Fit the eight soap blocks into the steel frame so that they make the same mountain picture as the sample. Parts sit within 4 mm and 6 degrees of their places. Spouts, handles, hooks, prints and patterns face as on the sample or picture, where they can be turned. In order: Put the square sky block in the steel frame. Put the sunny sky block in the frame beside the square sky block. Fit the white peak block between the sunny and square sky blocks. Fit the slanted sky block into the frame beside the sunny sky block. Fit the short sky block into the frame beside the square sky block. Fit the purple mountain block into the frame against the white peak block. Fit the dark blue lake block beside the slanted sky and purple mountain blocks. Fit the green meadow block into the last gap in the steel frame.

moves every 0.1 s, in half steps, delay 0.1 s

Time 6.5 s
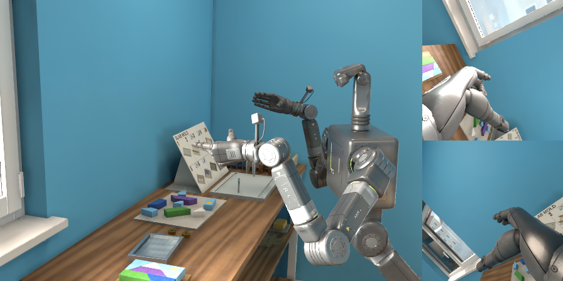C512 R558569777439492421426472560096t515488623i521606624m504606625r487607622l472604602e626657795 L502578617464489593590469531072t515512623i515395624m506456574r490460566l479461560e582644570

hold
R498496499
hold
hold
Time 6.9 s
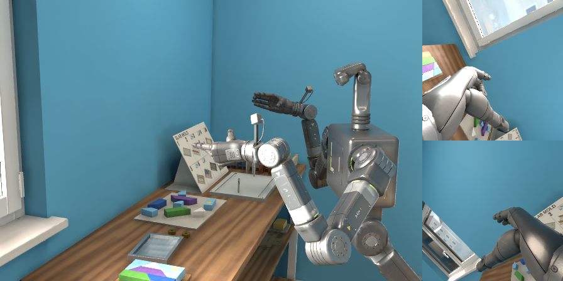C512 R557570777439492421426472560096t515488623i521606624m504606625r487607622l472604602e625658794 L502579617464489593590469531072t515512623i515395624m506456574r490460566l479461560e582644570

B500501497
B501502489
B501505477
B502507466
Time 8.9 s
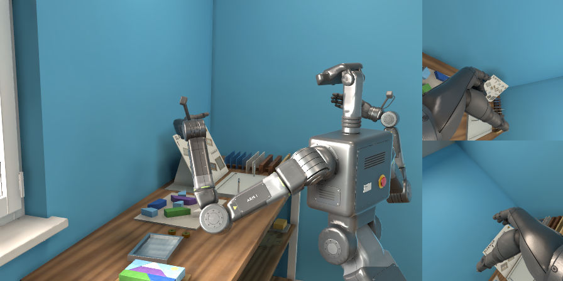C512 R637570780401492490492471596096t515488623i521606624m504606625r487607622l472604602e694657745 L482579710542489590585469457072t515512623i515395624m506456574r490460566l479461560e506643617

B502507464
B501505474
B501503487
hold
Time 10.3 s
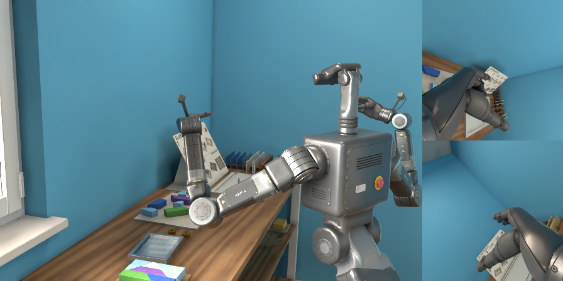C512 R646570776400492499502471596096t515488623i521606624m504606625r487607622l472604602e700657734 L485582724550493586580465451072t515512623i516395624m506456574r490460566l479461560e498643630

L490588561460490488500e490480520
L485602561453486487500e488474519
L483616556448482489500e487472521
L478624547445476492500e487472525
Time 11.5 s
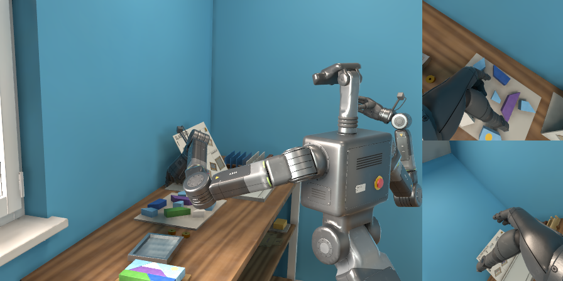C512 R646570777400492499502472596096t515488623i521606624m504606625r487607622l472604602e700657734 L465648738501573568577456546072t515512623i515394624m506456574r490460566l479461560e492627643

L439526444467462532500e495472517
L444514447472466530500e496476514
L455504453478472526500e497480512
L461498462484478524500e498484510
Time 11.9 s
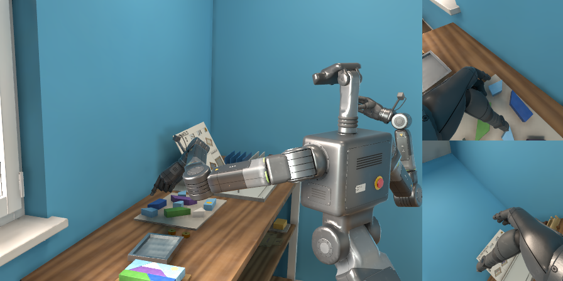C512 R646570777400492499502472596096t515488623i521606624m504606625r487607622l472604602e700657734 L452655726469583545567485573072t515512623i515394624m506456574r490460566l479461560e491622646

L473496471489484517500e499488508
L485498483494490510500e498494504
L494498493
hold
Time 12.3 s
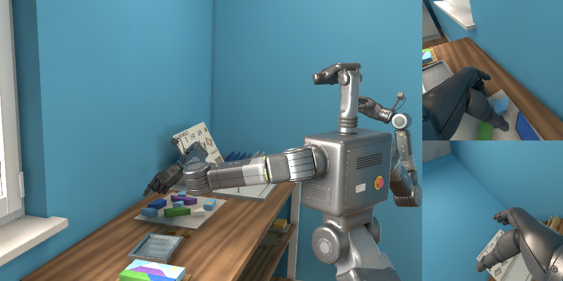C512 R646570777400492499502472596096t515488623i521606624m504606625r487607622l472604602e700657734 L445654720454582534559500581072t515512623i515394624m506456574r490460566l479461560e491619647

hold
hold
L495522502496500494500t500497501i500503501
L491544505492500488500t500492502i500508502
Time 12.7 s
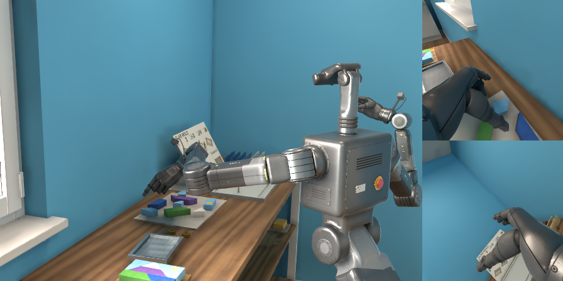C512 R646570777400492499502472596096t515488623i521606624m504606625r487607622l472604602e701657734 L445654720453582533558500581072t515512623i515395624m506456574r490460566l479461560e491619648

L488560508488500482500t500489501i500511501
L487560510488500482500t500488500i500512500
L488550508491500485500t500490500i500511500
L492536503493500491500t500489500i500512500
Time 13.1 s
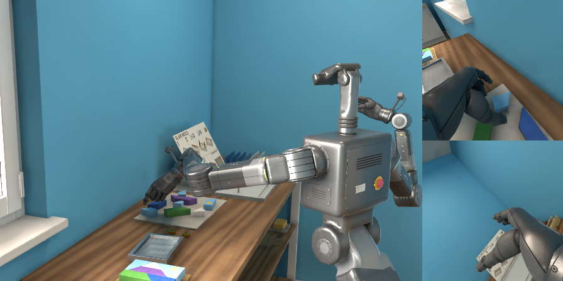C512 R646570777400492499502472596096t515488623i521606624m504606625r487607622l472604602e700657734 L443666722463589527558500581052t515499624i516408625m506456574r490460566l479461560e493622652

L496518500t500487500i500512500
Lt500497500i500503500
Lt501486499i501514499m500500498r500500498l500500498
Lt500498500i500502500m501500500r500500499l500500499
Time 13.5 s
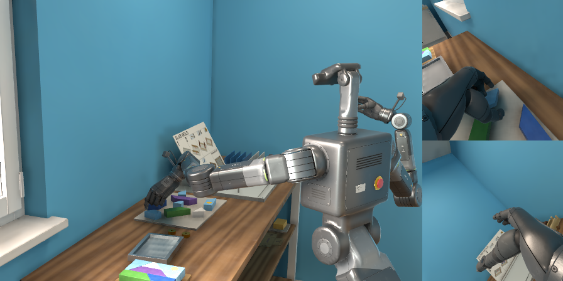C512 R646570777400492499502472596096t515488623i521606624m504606625r487607622l472604602e700657734 L443670722465591525558500581036t515489625i516419625m506456574r490460566l479461560e494623655

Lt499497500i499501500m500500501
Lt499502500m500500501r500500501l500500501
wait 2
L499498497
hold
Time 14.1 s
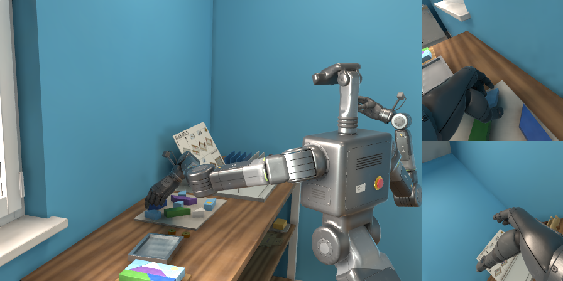C512 R646570777400492499502472596096t515488623i521606624m504606625r487607622l472604602e700657734 L443670722465590525558500581030t515485624i515422625m506456574r490460566l479461560e494623655

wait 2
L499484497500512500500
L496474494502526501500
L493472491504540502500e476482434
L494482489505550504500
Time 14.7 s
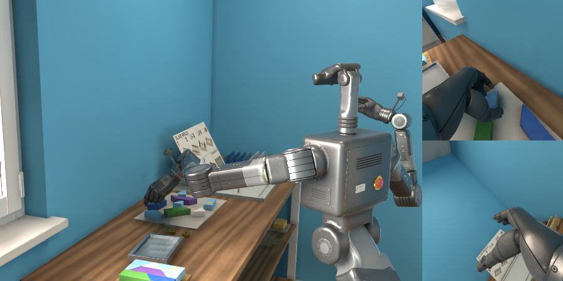C512 R646570777400492499502472596096t515488623i521606624m504606625r487607622l472604602e700657734 L442666722468590529567500575030t515485624i515422625m506456574r490460566l479461560e493623652

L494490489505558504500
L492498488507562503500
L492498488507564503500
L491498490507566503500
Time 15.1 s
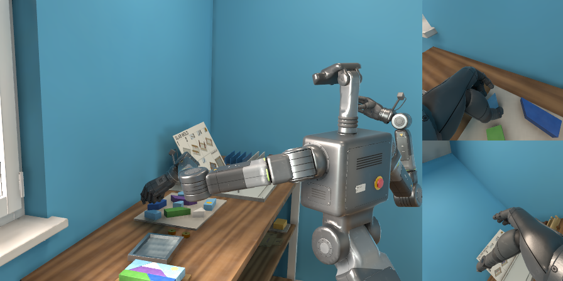C512 R646570777400492499502472596096t515488623i521606624m504606625r487607622l472604602e700657734 L441665720480588543590500544030t515485624i515422625m506456574r490460566l479461560e489621636

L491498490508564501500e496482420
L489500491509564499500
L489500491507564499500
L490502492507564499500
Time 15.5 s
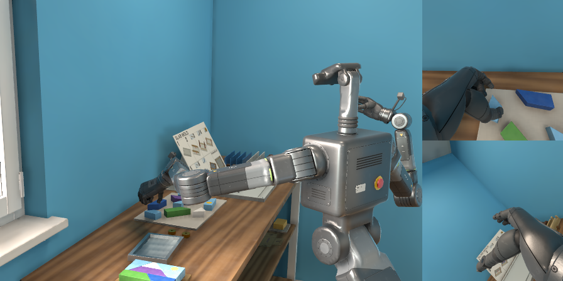C512 R646570777400492499502472596096t515488623i521606624m504606625r487607622l472604602e700657734 L441665719500586551600499501030t515485624i515422625m506456574r490460566l479461560e488618620

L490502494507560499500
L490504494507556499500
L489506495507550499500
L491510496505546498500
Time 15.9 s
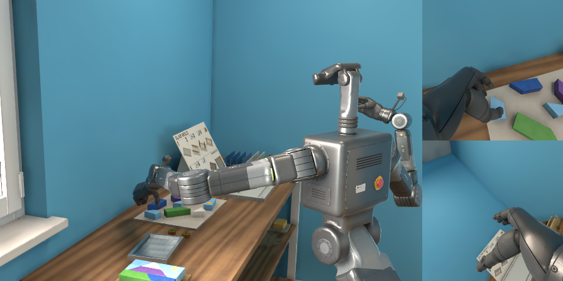C512 R646570776400492499502471596096t515488623i521606624m504606625r487607622l472604602e700657734 L440666717521584551593499463030t515485624i515422625m506456574r490460566l479461560e488616614

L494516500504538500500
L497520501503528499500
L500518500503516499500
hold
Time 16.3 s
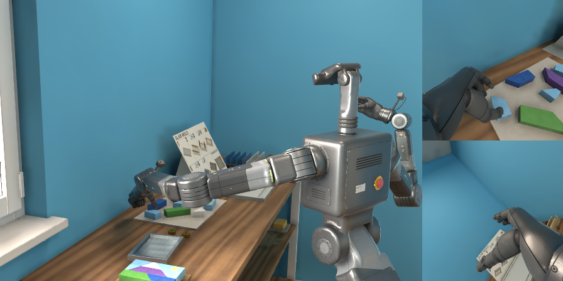C512 R646570777400492499502471596096t515488623i521606624m504606625r487607622l472604602e700657734 L439669717533582547582500443030t515485624i515422625m506456574r490460566l479461560e489619617

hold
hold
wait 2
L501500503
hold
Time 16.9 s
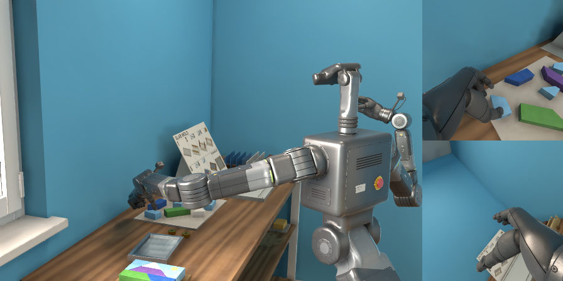C512 R646570777400492499502471596096t515488623i521606624m504606625r487607622l472604602e700657734 L439670717534582547581500441030t515485624i515422625m506456574r490460566l479461560e489620618

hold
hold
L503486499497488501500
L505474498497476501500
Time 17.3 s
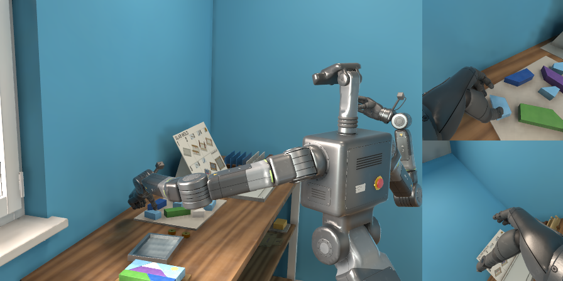C512 R646570777400492499502471596096t515488623i521606624m504606625r487607622l472604602e700657734 L439670717534582547581500442030t515485624i515422625m506456574r490460566l479461560e489621618

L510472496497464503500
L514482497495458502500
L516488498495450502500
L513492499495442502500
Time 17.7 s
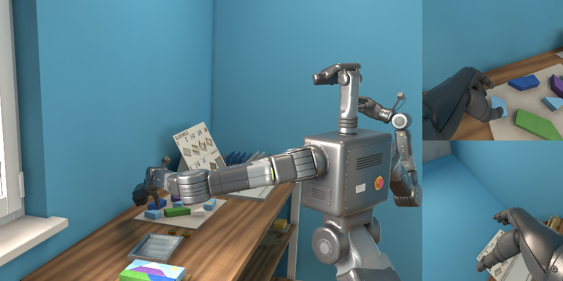C512 R646570776400492499502471596096t515488623i521606624m504606625r487607622l472604602e700657734 L441666717521584551593499463030t515485624i515422625m506456574r490460566l479461560e488615613

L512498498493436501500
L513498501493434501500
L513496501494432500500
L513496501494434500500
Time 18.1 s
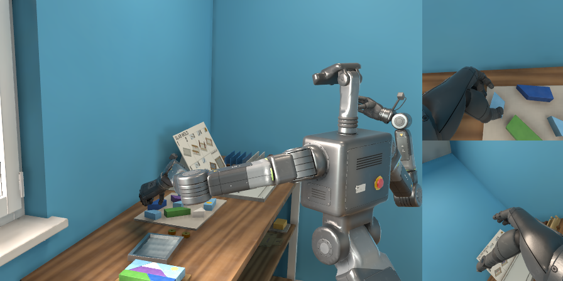C512 R646570776400492499502471596096t515488623i521606624m504606625r487607622l472604602e700657734 L443665716498586551600500504030t515485624i515422625m506456574r490460566l479461560e488616615

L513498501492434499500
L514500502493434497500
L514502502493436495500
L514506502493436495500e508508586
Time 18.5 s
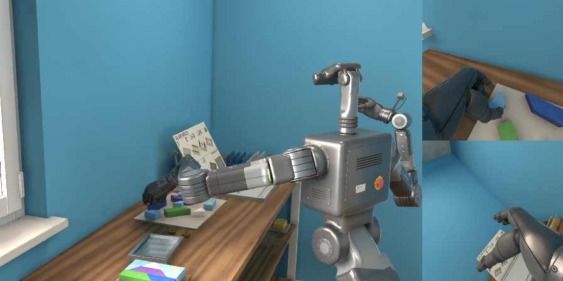C512 R646570777400492499502472596096t515488623i521606624m504606625r487607622l472604602e700657734 L445665716478588542589500546030t515485624i515422625m506456574r490460566l479461560e488620627

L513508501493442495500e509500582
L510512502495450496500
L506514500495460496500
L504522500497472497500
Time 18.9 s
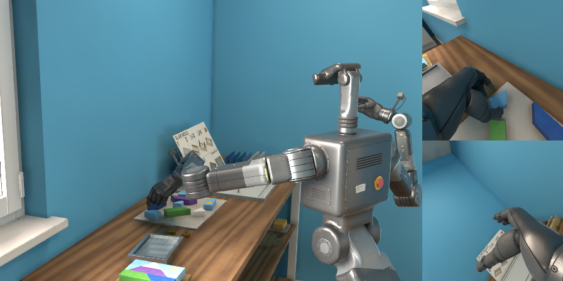C512 R646570777400492499502472596096t515488623i521606624m504606625r487607622l472604602e700657734 L446667716467590529566500575030t515485624i515422625m506456574r490460566l479461560e490621642

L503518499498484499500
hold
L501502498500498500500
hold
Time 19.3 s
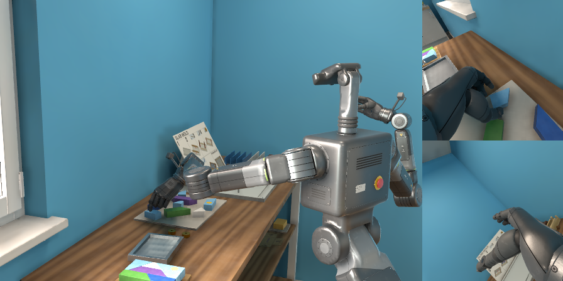C512 R646570777400492499502472596096t515488623i521606624m504606625r487607622l472604602e700657734 L447670716465591524558500582030t515485624i515422625m506456574r490460566l479461560e492623648

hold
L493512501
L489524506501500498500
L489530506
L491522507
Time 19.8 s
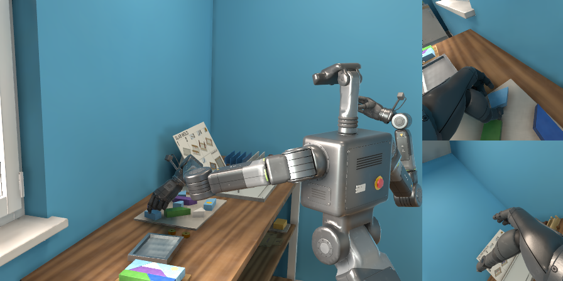C512 R646570777400492499502472596096t515488623i521606624m504606625r487607622l472604602e700657734 L446673716466591525558500582030t515485624i515422625m506456574r490460566l479461560e492624649

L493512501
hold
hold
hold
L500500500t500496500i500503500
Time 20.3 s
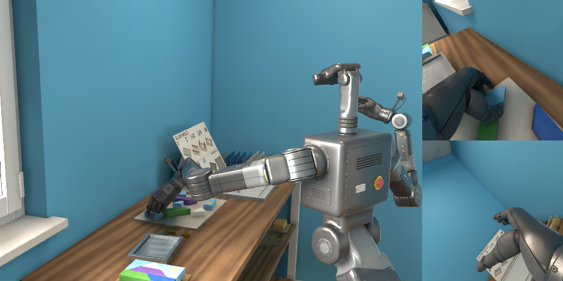C512 R646570777400492499502472596096t515488623i521606624m504606625r487607622l472604602e700657734 L445675717466591525558500582030t515485624i515422625m506456574r490460566l479461560e493625650

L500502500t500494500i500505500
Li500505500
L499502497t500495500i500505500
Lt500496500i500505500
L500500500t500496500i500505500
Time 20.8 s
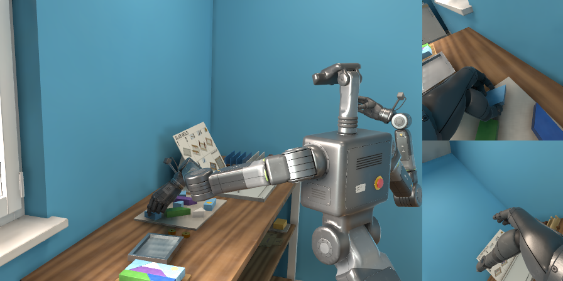C512 R646570777400492499502472596096t515488623i521606624m504606625r487607622l472604602e700657734 L445675717466591525558500582022t515479624i515427625m506457574r490460566l479461560e493625650

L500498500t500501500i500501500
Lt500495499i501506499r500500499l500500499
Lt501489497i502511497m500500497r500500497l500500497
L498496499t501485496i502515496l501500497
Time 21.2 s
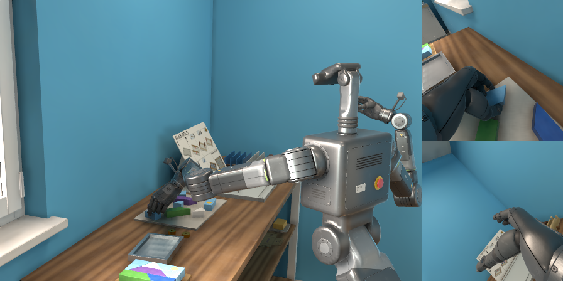C512 R646570777400492499502472596096t515488623i521606624m504606625r487607622l472604602e700657734 L445676717466591525558500582020t515478625i515429626m506457574r490460566l479461560e493625650

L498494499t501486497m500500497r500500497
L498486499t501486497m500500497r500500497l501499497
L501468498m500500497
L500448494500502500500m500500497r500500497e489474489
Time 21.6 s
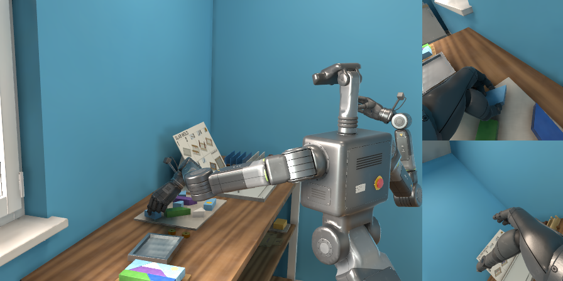C512 R646570777400492499502472596096t515488623i521606624m504606625r487607622l472604602e700657734 L445675717466591525558500582018t515477624i516431625m506456570r490460562l479461556e493625650

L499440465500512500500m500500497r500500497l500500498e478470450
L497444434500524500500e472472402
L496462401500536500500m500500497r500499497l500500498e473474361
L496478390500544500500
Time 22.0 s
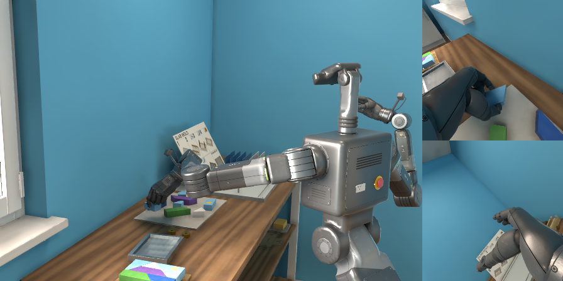C512 R646570777400492499502472596096t515488623i521606624m504606625r487607622l472604602e700657734 L445665712468591527564500577018t515477624i516431625m506456566r491460559l479460553e489620641

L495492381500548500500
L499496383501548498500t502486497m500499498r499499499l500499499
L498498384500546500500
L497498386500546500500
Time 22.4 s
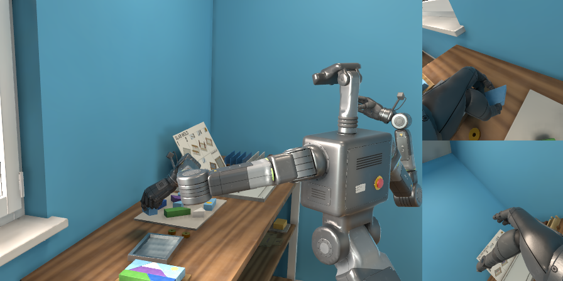C512 R646570776400492499502471596096t515488623i521606624m504606625r487607622l472604602e700657734 L444662690477591536584500554018t515477624i516431625m506456564r490459557l479460552e489615609

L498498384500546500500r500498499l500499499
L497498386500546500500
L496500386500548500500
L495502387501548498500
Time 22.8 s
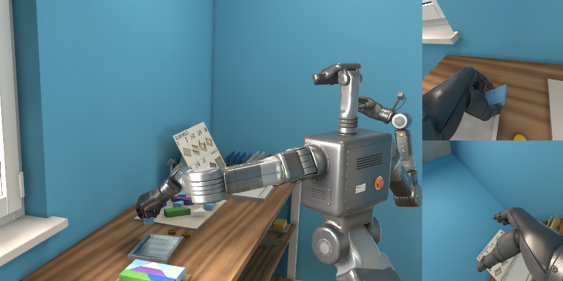C512 R646570776400492499502471596096t515488623i521606624m504606625r487607622l472604602e700657734 L445662668489591541597500526019t515477624i516431625m506455563r490457556l478458551e500603581

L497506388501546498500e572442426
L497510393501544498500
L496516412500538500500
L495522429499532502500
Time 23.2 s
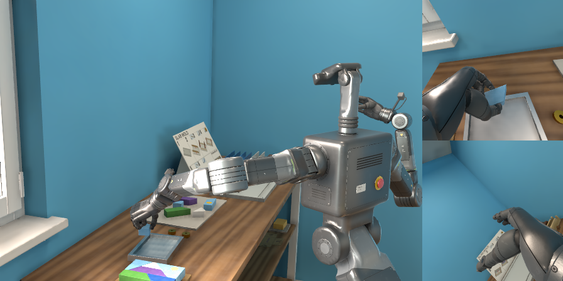C512 R646570776400492499502471596096t515488623i521606624m504606625r487607622l472604602e700657734 L445663646503591542600499495019t516477624i516431625m506455563r490457556l478458550e513592566

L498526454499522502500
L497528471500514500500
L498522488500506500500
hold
